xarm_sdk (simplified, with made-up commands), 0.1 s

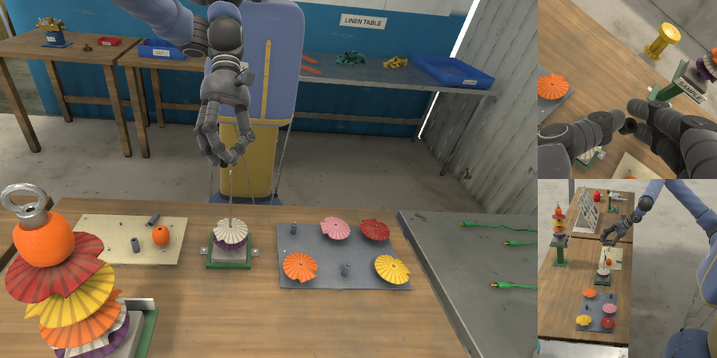R 833 -51 316, 69 7 -72, 45 -82 36, 4, tips 0 -13 175, 15 9 176, -15 17 178. Base. Camera 1361 -14 655, -80 8 -60, 4 100 9
arm.set_servo_cartesian([832.7, -51.3, 315.6, 153.3, -36.7, 45.5])
arm.set_gripper_position(22)
arm.move_thumb(0.0, -13.5, 175.5)
arm.move_index(15.2, 8.6, 175.7)
arm.move_middle(-15.2, 17.4, 178.2)
base.move(0.0, 0.0, 0.0)

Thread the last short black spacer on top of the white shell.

arm.set_servo_cartesian([835.8, -37.6, 313.6, 153.1, -37.1, 46.1])
arm.set_gripper_position(0)
arm.move_thumb(0.0, -7.8, 173.3)
arm.move_index(15.2, 8.4, 175.8)
arm.move_middle(-15.2, 8.4, 175.1)
